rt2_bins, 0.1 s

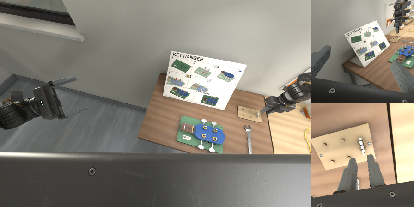R 446 -651 81, 0 0 -100, -29 -96 0, 20. L 379 295 356, 47 -88 -7, -83 -41 -39, 110. Base. Camera 117 0 744, 50 0 -87, 1 -100 0

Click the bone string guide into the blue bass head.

0 128 128 128 129 129 129 209 128 128 128 128 128 128 0 128 128 128
